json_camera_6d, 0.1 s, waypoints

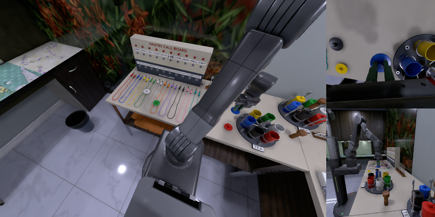R 466 5 688, 0 57 82, 100 5 -4, 14. Base. Camera 699, 0 -57 -82
{"arm": {"position": [0.466, 0.005, 0.688], "rotation": [0.063, -0.822, 0.566, 0.998, 0.052, -0.035], "gripper": 0.014}, "base": [0.000, 0.000, 0.000]}

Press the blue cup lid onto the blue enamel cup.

{"arm": {"position": [0.513, 0.021, 0.670], "rotation": [0.064, -0.818, 0.572, 0.998, 0.053, -0.036], "gripper": 0.009}, "base": [0.000, 0.000, 0.000]}
